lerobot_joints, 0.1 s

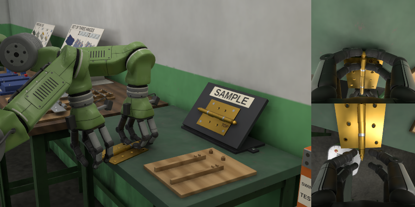R joints -29 -30 39 107 48 -145 156, 352 -90 12, 14 -10 -99, 30 -94 14, 23, tips 18 -20 146, 18 20 147, -18 20 147, -18 -20 147. L joints -29 4 67 22 143 116 -82, 498 -45 0, -3 -1 -100, 29 -96 0, 4, tips 18 11 130, 18 -9 130, -18 -11 130, -18 12 130. Torso joints 727. Base. Camera 25 -913 415, 50 82 -28, 85 -53 0
{"right_j1.pos": -29.4, "right_j2.pos": -29.9, "right_j3.pos": 39.4, "right_j4.pos": 106.8, "right_j5.pos": 48.5, "right_j6.pos": -145.4, "right_j7.pos": 155.7, "right_grip.pos": 19, "right_thumb_x.pos": 18.4, "right_thumb_y.pos": -19.7, "right_thumb_z.pos": 146.4, "right_index_x.pos": 18.4, "right_index_y.pos": 19.7, "right_index_z.pos": 146.8, "right_middle_x.pos": -18.4, "right_middle_y.pos": 19.6, "right_middle_z.pos": 146.6, "right_ring_x.pos": -18.4, "right_ring_y.pos": -20.1, "right_ring_z.pos": 146.6, "left_j1.pos": -29.4, "left_j2.pos": 3.6, "left_j3.pos": 67.0, "left_j4.pos": 22.3, "left_j5.pos": 143.1, "left_j6.pos": 115.5, "left_j7.pos": -82.1, "left_grip.pos": 4, "left_thumb_x.pos": 17.7, "left_thumb_y.pos": 11.4, "left_thumb_z.pos": 130.1, "left_index_x.pos": 18.4, "left_index_y.pos": -9.1, "left_index_z.pos": 129.6, "left_middle_x.pos": -18.4, "left_middle_y.pos": -11.0, "left_middle_z.pos": 129.9, "left_ring_x.pos": -18.4, "left_ring_y.pos": 12.1, "left_ring_z.pos": 130.0, "t1.pos": 726.9, "forward.pos": 0.0, "left.pos": 0.0, "turn_left.pos": 0.0}

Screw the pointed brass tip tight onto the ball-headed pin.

{"right_j1.pos": -24.6, "right_j2.pos": -30.4, "right_j3.pos": 46.8, "right_j4.pos": 98.5, "right_j5.pos": 60.3, "right_j6.pos": -152.6, "right_j7.pos": 160.0, "right_grip.pos": 18, "right_thumb_x.pos": 18.4, "right_thumb_y.pos": -18.9, "right_thumb_z.pos": 146.8, "right_index_x.pos": 18.4, "right_index_y.pos": 19.7, "right_index_z.pos": 146.8, "right_middle_x.pos": -18.4, "right_middle_y.pos": 19.6, "right_middle_z.pos": 146.6, "right_ring_x.pos": -18.4, "right_ring_y.pos": -19.8, "right_ring_z.pos": 146.9, "left_j1.pos": -29.4, "left_j2.pos": 3.5, "left_j3.pos": 67.2, "left_j4.pos": 22.2, "left_j5.pos": 143.0, "left_j6.pos": 115.8, "left_j7.pos": -82.3, "left_grip.pos": 0, "left_thumb_x.pos": 17.7, "left_thumb_y.pos": 1.8, "left_thumb_z.pos": 124.7, "left_index_x.pos": 19.4, "left_index_y.pos": 10.5, "left_index_z.pos": 113.8, "left_middle_x.pos": -17.4, "left_middle_y.pos": 9.1, "left_middle_z.pos": 115.0, "left_ring_x.pos": -17.4, "left_ring_y.pos": -9.8, "left_ring_z.pos": 115.2, "t1.pos": 726.9, "forward.pos": -0.2, "left.pos": 0.0, "turn_left.pos": 0.0}
